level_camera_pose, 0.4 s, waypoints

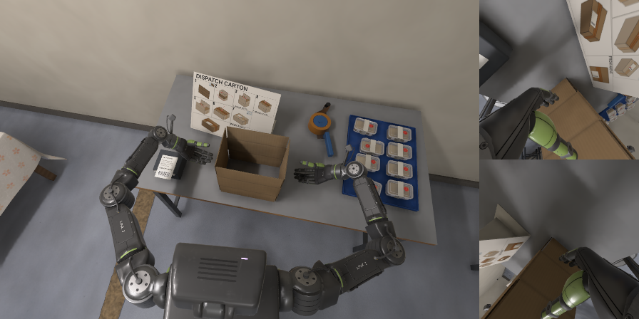R 251 1006 446, -98 0 20, 2 100 7, 96, tips 15 -11 123, 21 103 125, 4 106 126, -12 104 122, -28 101 104. L -139 1007 527, 98 1 -19, -1 -100 -7, 96, tips 15 12 123, 21 -105 124, 4 -105 125, -12 -106 122, -28 -103 103. Base. Camera 1977, 0 90 43, 100 0 0
R563752362402500520502600507096t500500500i500500500m500500500r500500500l500500500 L465752382598501481499400493096t500500500i500500500m500500500r500500500l500500500 B500500500

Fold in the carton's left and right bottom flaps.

R572744360402500520510588547096t500499500i500502499r500502499l499503498 L456744383598501481492412454096t500501500r500499500l500499500
